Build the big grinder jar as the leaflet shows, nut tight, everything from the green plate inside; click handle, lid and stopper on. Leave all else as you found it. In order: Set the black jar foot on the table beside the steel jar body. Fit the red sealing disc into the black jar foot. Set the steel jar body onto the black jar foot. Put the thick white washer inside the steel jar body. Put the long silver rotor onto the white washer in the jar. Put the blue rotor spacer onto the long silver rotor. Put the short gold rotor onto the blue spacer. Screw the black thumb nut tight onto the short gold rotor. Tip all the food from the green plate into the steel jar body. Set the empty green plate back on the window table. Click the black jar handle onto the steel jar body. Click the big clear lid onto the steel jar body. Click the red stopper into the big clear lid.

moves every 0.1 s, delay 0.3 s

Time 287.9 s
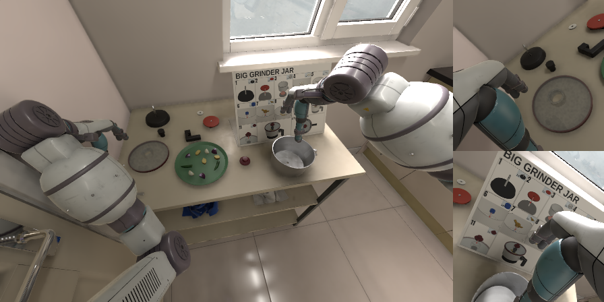C552 R558602362499600500492500600119t521486652i530630654m506630655e650593276 L408618341500600500508500400119t521513652i530370654m506370654e459648266

hold
B500498500
B501494500
B502488500
B502481500
B503475500
B504471500
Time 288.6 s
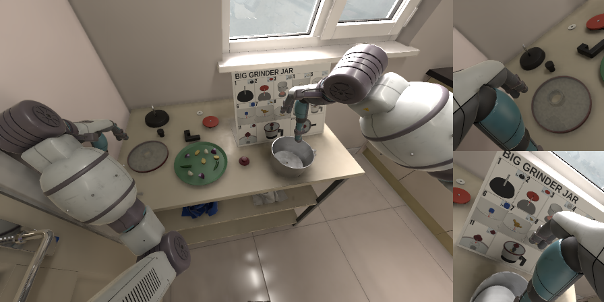C552 R559602362500600500492499600119t521486652i530630654m506630655e651593277 L408618341500600500508500400119t521513652i530370654m506370654e460648267

B504468500
B504467500
B505466501
B505466501
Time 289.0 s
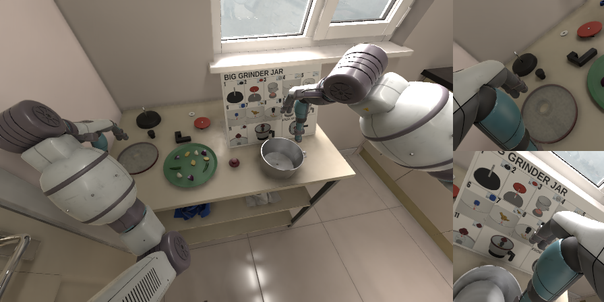C552 R558602362499600500492500600119t521486652i530630654m506630655e650593276 L408618341500600500508500400119t521513652i530370654m506370654e459648266

B504467500
B504469500
B503473500
B503478500
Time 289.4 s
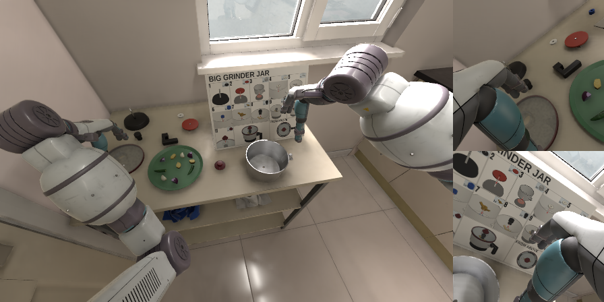C552 R558602361499600500492500600119t521486652i530630654m506630655e650593276 L408618341500600500508500400119t521513652i530370654m506370654e459648266

B502483500
B501489500
hold
hold
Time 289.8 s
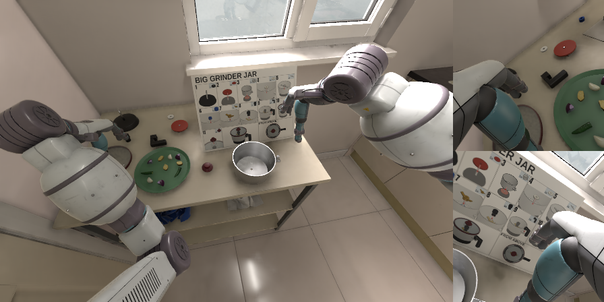C552 R558602362499600500492500600119t521486652i530630654m506630655e650593276 L407618341500600500508500400119t521513652i530370654m506370654e459648266

hold
hold
hold
hold
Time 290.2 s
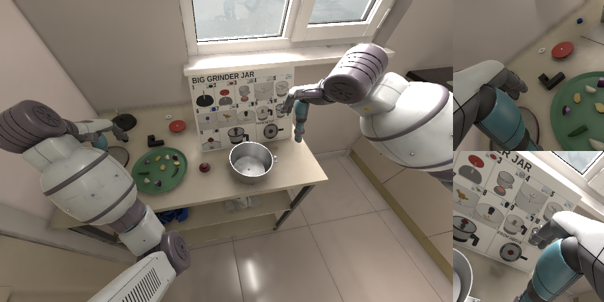C552 R559602362499600500492500600119t521486652i530630654m506630655e651593276 L408618341500600500508500400119t521513652i530370654m506370654e460648267

hold
hold
hold
R500498500e502494500 L500498500e494500497
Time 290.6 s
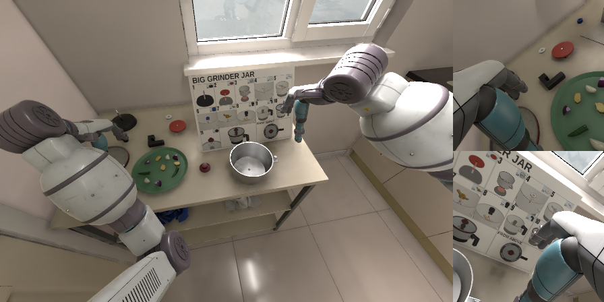C552 R558602362499600500492500600119t521486652i530630654m506630655e650593276 L408618341500600500508500400119t521513652i530370654m506370654e459648266

R500490500e507478500 L500490501e482497491
R500480501501500500500e509464499 L500481501501500500500e476489487
R500473500e508457498 L499474500e476482487
R500470499501500500500e506458498 L499471500501500500500e476478489
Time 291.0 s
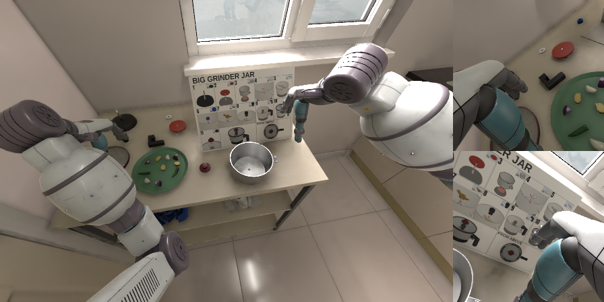C552 R558602362499600500492500600119t521486652i530630654m506630655e651590277 L408617342500600500508500400119t521513652i530370654m506370654e455649265

R500471500e504462497 L500472500e480477489
R500477500e502467495 L500476500e486477488
R500478500e502468494 L501478500501500499500e487477487
R500480500e501469494 L500481500e488478485
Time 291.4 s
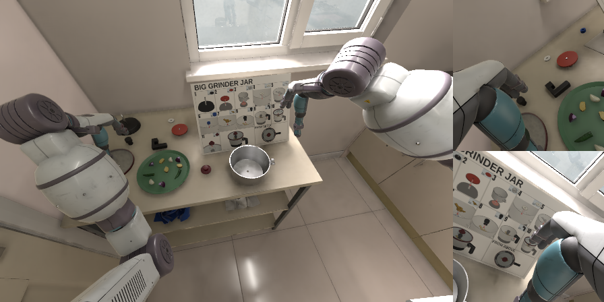C552 R558599367500600502492498600119t521486652i530630654m506630655e654583281 L407615347499600502508502400119t521513652i530370654m506370654e445651266

R500482500e501471493 L500483499e486478483
R500488500e500473491 L500487499499500500500e485479480
R500497499499500500500e500477490 L500496499e485482476
R500505499498500500500e500488494 L500504499499500499500e487493481
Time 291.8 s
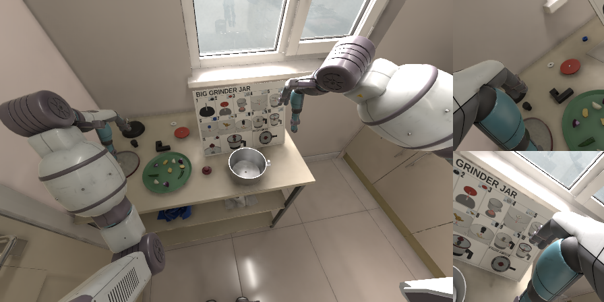C552 R557602374500600502492498600119t521486652i530630654m506630655e653581286 L407618354500600502508502400119t521513652i530370654m506370654e438652266

L500507498499500499500
R500503501
hold
hold
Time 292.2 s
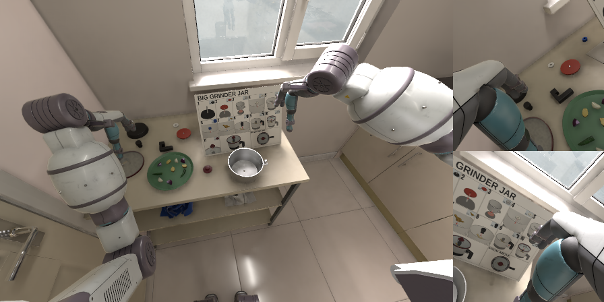C552 R557609378500600500492500600119t521486652i530630654m506630655e653581289 L406625358500600499508499400119t521513652i530370654m506370654e433654264

R500499499 L514502496504496502500e496507480
L529504492509492504500e492514458
L543507488514489505500e491518441
L552509486517487505500e492516434
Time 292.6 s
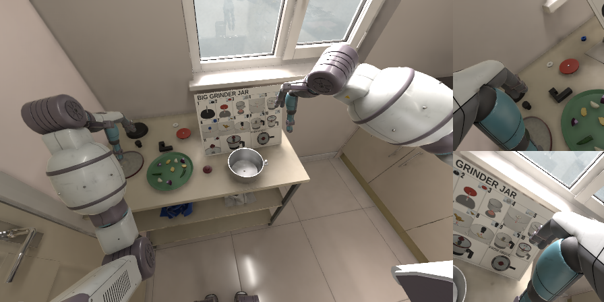C552 R557608378500600500492500600119t521486652i530630654m506630655e653581288 L409624357499600502511502401119t521513652i530370654m506370654e432655260

L555511485518486505500e491511435
L554510486518487504500e489506444
L545509488516490502500e493503458
L533507491512493501500e497502472
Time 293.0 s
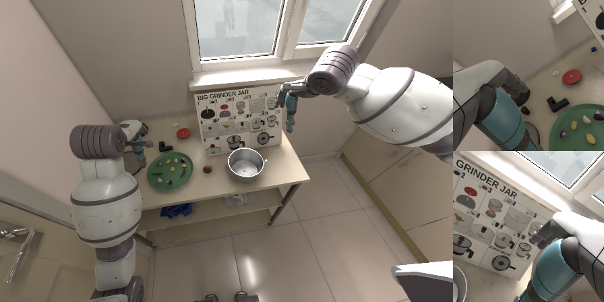C552 R557608379500600500492500600119t521486652i530630654m506630655e653581289 L429628353488597523528526408119t521514652i530370654m506370654e429662235

L518503496507497500500e498501487
Le498500496
hold
hold
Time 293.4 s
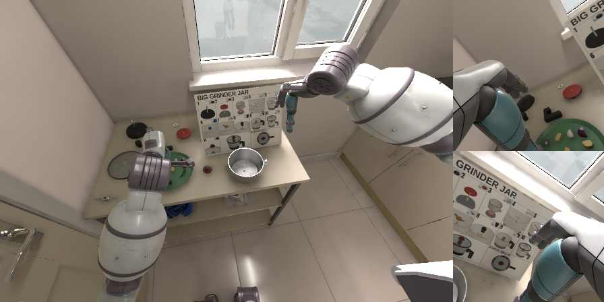C552 R557608379500600500492500600119t521486652i530630654m506630655e653581289 L443631350482590539537543418119t521514652i530370654m506370654e427662222

hold
B499505500
B498513500
B497520500
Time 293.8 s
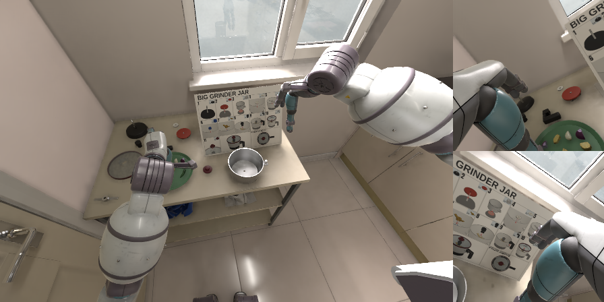C552 R557608378500600500492500600119t521486652i530630654m506630655e653581288 L443631350482590539537543417119t521514652i530370654m506370654e427662222

B497522500
B497518500
B499509500
hold
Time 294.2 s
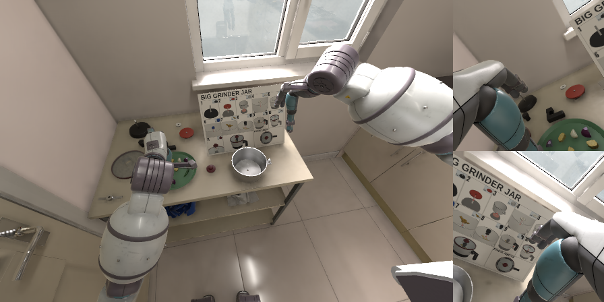C552 R557608378500600500492500600119t521486652i530630654m506630655e653581288 L443631350482590539537543417119t521514652i530370654m506370654e427662222

L506499501 B500499499
B499501499
B499503500
B500504501
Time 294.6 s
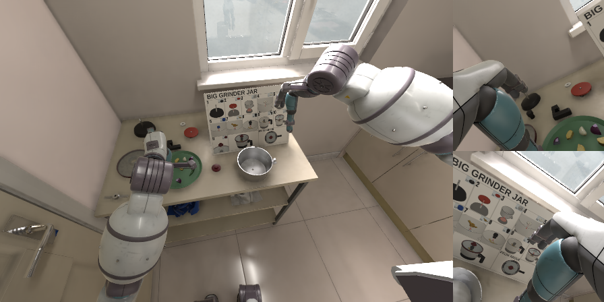C552 R557608378500600500492500600119t521486652i530630654m506630655e652581288 L443631350483590539537543417119t521514652i530370654m506370654e426662221

B500505500
B499506500
B499507500
B499507500
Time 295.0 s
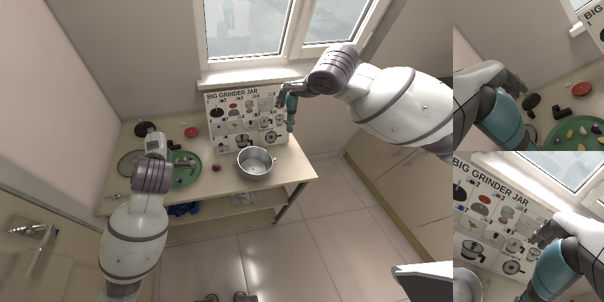C552 R557607379500600500492500600119t521486652i530630654m506630655e654581289 L444631350483590539537543418119t521514652i530370654m506370654e427662222

B499508500
B498508500
B498509500
B499509500
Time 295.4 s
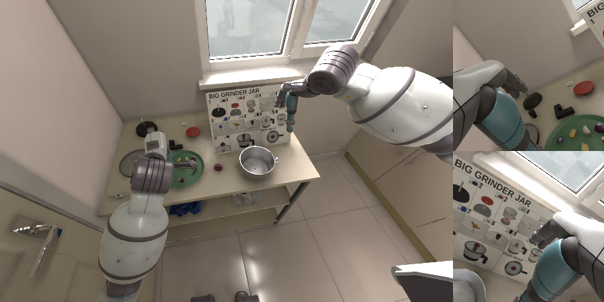C552 R557608378500600500492500600119t521486652i530630654m506630655e653581289 L443631350482590539537543417119t521514652i530370654m506370654e427662222

B499510500
B498510499
B498510499
B499511500
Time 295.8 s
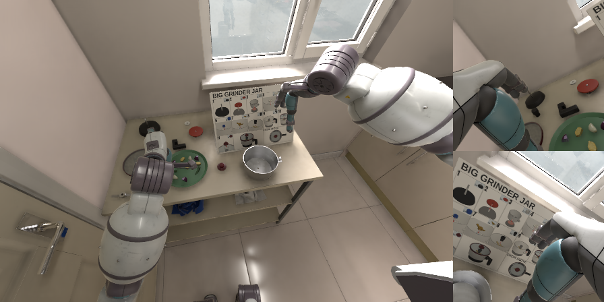C552 R557608378500600500492500600119t521486652i530630654m506630655e653581288 L443631350482590539537543417119t521514652i530370654m506370654e426662222

B499511500
B498511500
B498510500
B498510500
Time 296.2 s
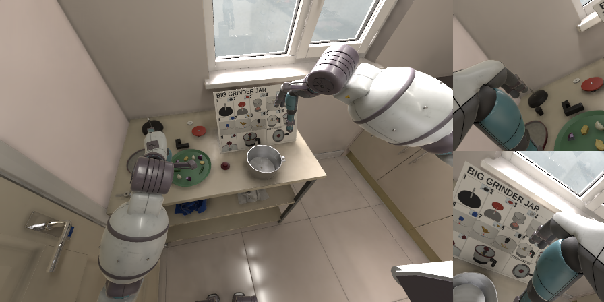C552 R557608378500600500492500600119t521486652i530630654m506630655e653581289 L443631350482590539537543417119t521514652i530370654m506370654e427662222

B499510500
B499510500
B498510500
B498509500
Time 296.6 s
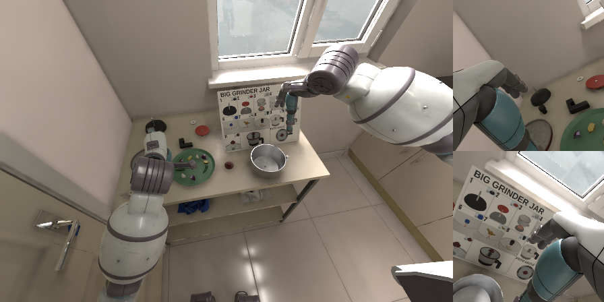C552 R557608378500600500492500600119t521486652i530630654m506630655e653581289 L443631350482590539537543417119t521514652i530370654m506370654e427662222

B499508500
B499508500
B499507500
B499506500
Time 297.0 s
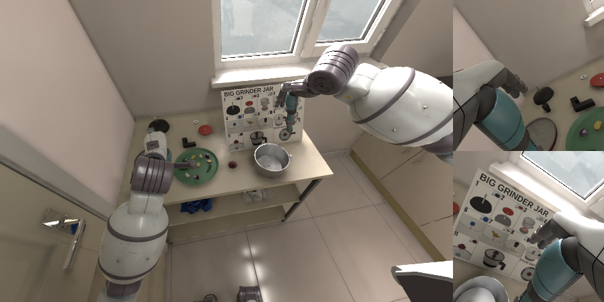C552 R557608378500600500492500600119t521486652i530630654m506630655e653581289 L443631350483590539537543417119t521514652i530370654m506370654e427662222

B499506500
B499505500
B499504500
B500503500
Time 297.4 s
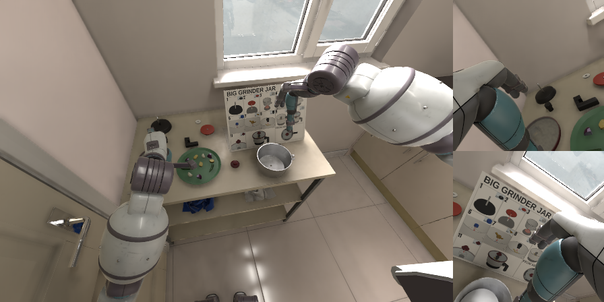C552 R557608378500600500492500600119t521486652i530630654m506630655e653581288 L443631350482590539537543417119t521514652i530370654m506370654e427662222

B500502500
hold
hold
hold
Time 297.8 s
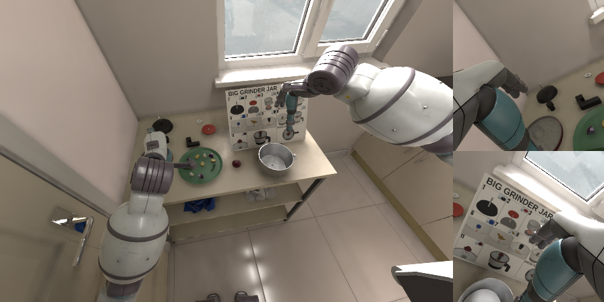C552 R557608378500600500492500600119t521486652i530630654m506630655e653581289 L443631350483590539537543417119t521514652i530370654m506370654e427662222

hold
hold
hold
hold
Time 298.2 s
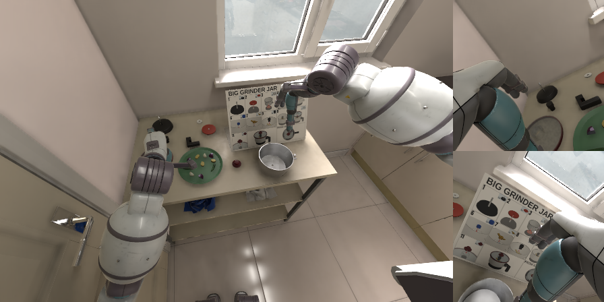C552 R557608378500600500492500600119t521486652i530630654m506630655e653581288 L443631350482590539537543417119t521514652i530370654m506370654e427662222

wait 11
R500493500
R500487500
R500489500
hold
hold
hold
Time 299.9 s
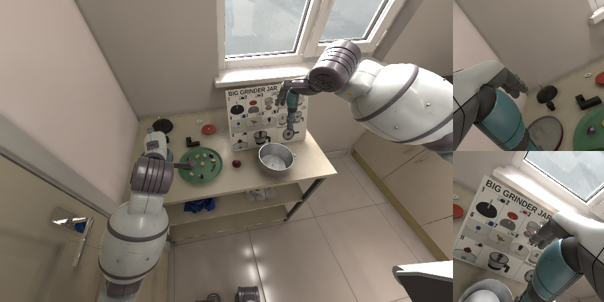C552 R557604378500600500492500600119t521486652i530630654m506630655e653580289 L443630350482590539537543418119t521514652i530370654m506370654e427662222

B500498503
B502493510
B504486521
B506479532
B508474540
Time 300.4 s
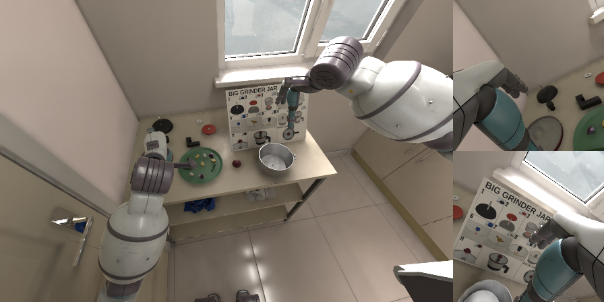C552 R557604378500600500492500600119t521486652i530630654m506630655e653580291 L443631350483590539537543417119t521514652i530370654m506370654e428662222

B510470545
B510468548
B510468549
B509470546
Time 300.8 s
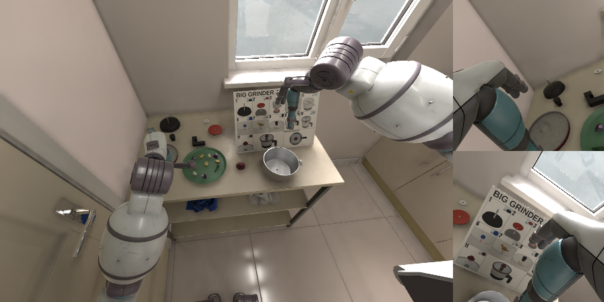C552 R557604378500600500492500600119t521486652i530630654m506630655e653580293 L443631350483590539537543417119t521514652i530370654m506370654e428662221

B508474540
B506479532
B504485523
B502492512
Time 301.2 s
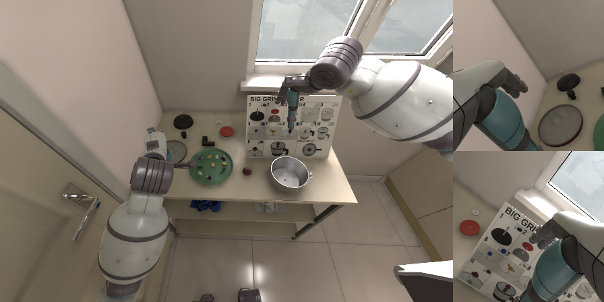C552 R557604378500600500492500600119t521486652i530630654m506630655e653580292 L443631350483590539537543417119t521514652i530370654m506370654e427662221

hold
hold
hold
hold
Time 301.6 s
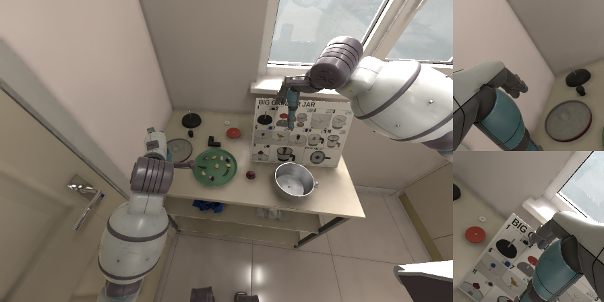C552 R557604378500600500492500600119t521486652i530630654m506630655e652580289 L443631350482590539537543417119t521514652i530370654m506370654e426662221

hold
hold
hold
hold
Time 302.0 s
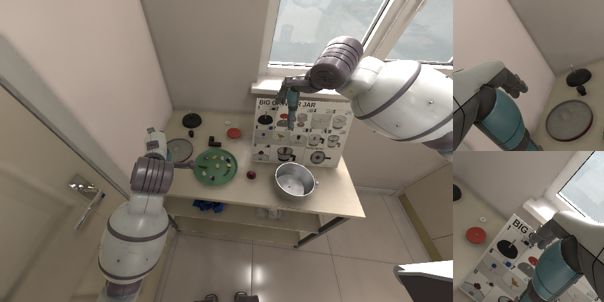C552 R557604378500600500492500600119t521486652i530630654m506630655e653580289 L443631350483590539537543417119t521514652i530370654m506370654e427662222

hold
Ri498500500m500490500
Ri496500500m500463493
Ri493500499m501436468
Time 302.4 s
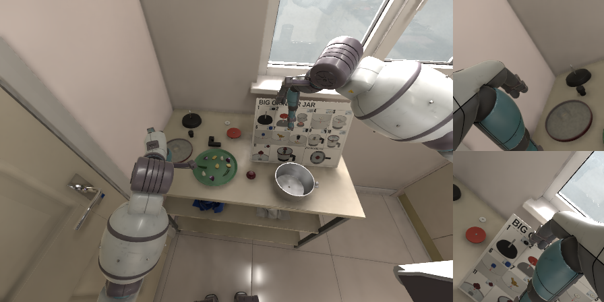C552 R557604378500600500492500600119t521486652i530630654m506630655e653580289 L443631350482590539537543417119t521514652i530370654m506370654e427662222

Ri494500499m502440450
Rm503465449
hold
hold
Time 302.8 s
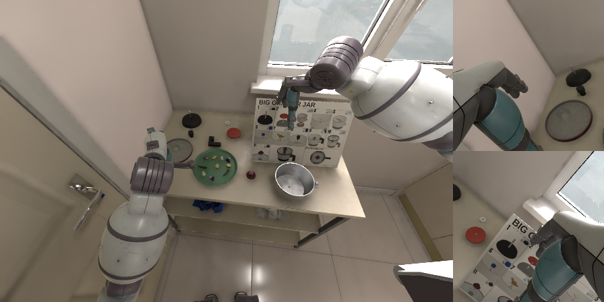C552 R557604378500600500492500600096t521486652i524629653m506576635e653580289 L443631350482590539537543417119t521514652i530370654m506370654e427662222

Rm500499496
hold
hold
hold
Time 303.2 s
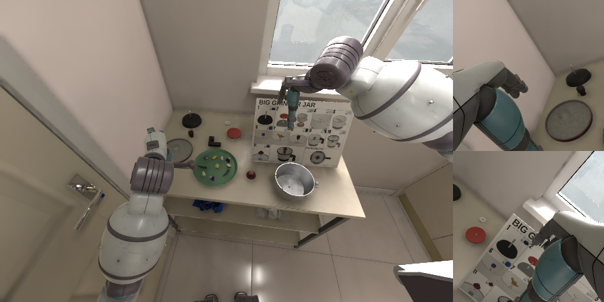C552 R557604378500600500492500600085t521486652i522629653m508554593e653580289 L443631350482590539537543417119t521514652i530370654m506370654e427662222

R499500500500500501500
R496500499499501502500
R493500498499501504500
R489500497499501507500e501498499
R486500496498502509500e502496500
R483498495497503511500e501497500
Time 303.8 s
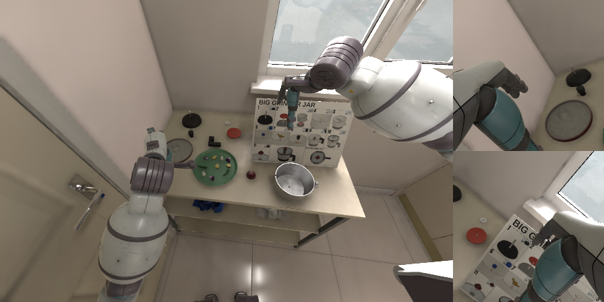C552 R556604378498600500493500600085t521486652i522629653m508554593e653580290 L443631350482590539537543417119t521514652i530370654m506370654e427662222

R480498493495504513500e500498500
R477496492494504515500e501498500
R474496491493505518500e501498500
R472494490492506520500e501498499
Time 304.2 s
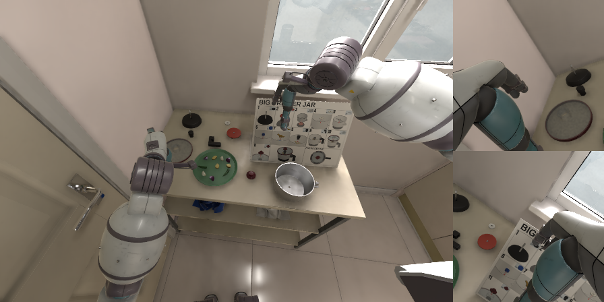C552 R549603376483598496496503600085t521486652i522629653m508554593e653579290 L443630350482590539537543417119t521514652i530370654m506370654e427662222

R470489489491507521500e501496499
R469487488489508522500e501497500
R468485487486509524500e502497500
R468482486484510526500e502497499
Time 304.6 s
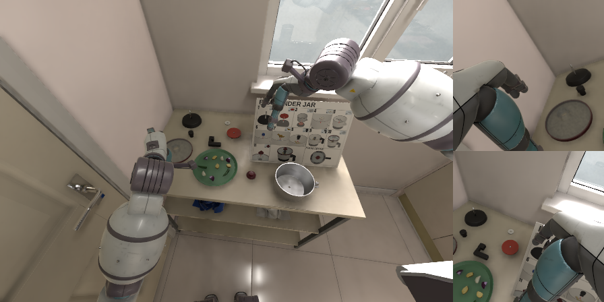C552 R536601371457589488502514599085t521486652i522629653m508554593e653578290 L443630350482590539537543418119t521514652i530370654m506370654e427662222

R469478487482511526500e502496499
R471475487479511527500e501496499
R472473488477512528500e502496499
R474471490474513528500e502497499
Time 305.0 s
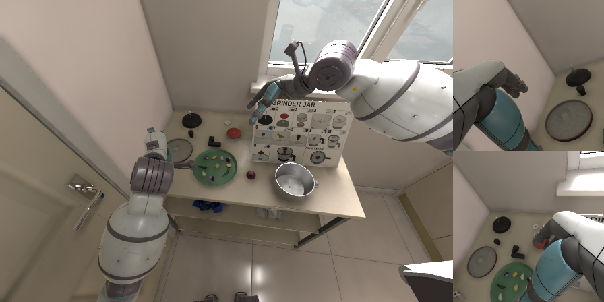C552 R521592365427565479507538592085t521486652i522629653m508554593e654576290 L443630350482590539537543417119t521514652i530370654m506370654e427662222

R478468492472513528500e501497499
R481466495469513528500e502496499
R485468497466513528500e502496499
R488467500465513527500e502496499
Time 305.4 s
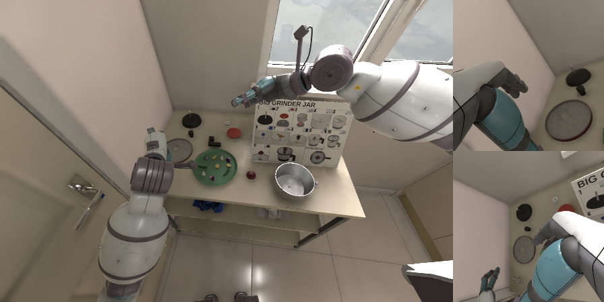C552 R508578360405521479500570571085t521486652i522629653m508554593e654575290 L443631350482590539537543417119t521514652i530370654m506370654e427662222

R492468503463512527500e502496499
R496471507461512527500e502496499
R499474510460511526500e502497499
R501476511460510526500e501496500
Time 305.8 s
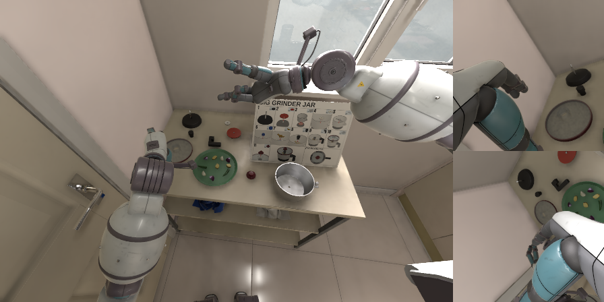C552 R501562360403475500477592530085t521486652i522629653m508554593e655573290 L443631350482590539537543418119t521514652i530370654m506370654e427662222

R504481514459510525500e501497499
R506486515458509525500e501498499
R507488516458508525500e501497500
R508495517458507525500e501498500
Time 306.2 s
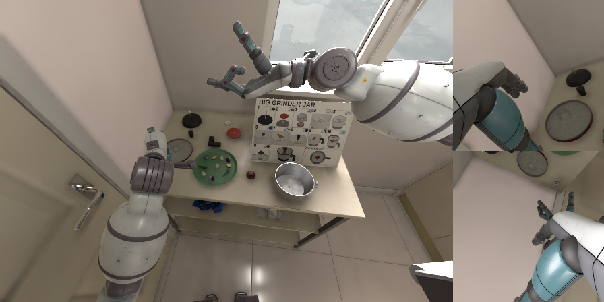C552 R502550366421452539442580482085t521486652i522629653m508554593e655571290 L443631350482590539537543417119t521514652i530370654m506370654e427662222

R509498516459507524500e501498499
R510500516460507524500
R510503515461507524500
R510507513462507523500
